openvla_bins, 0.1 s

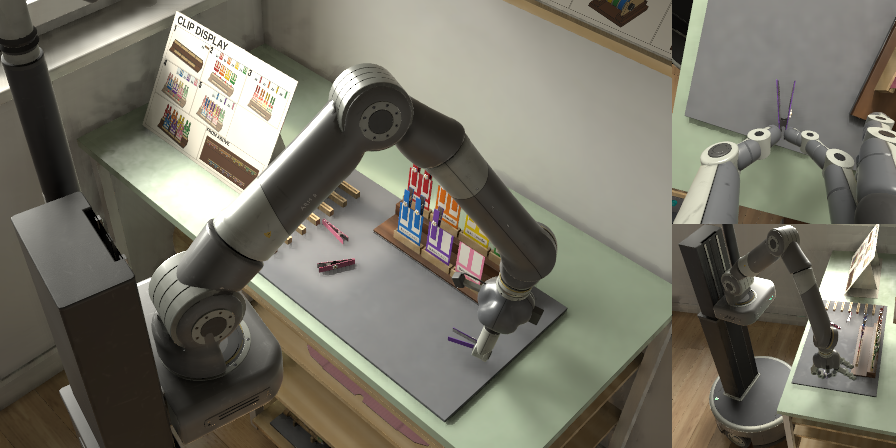R 283 224 1647, -12 65 75, 48 -63 62, 3, tips 0 -16 174, 30 112 168, 0 10 176, -30 113 166. Base. Camera 1361, 0 -72 -69

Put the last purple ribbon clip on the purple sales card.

127 120 127 131 139 148 0 128 127 128 128 128 128 128 129 129 128 126 129 128 128 128
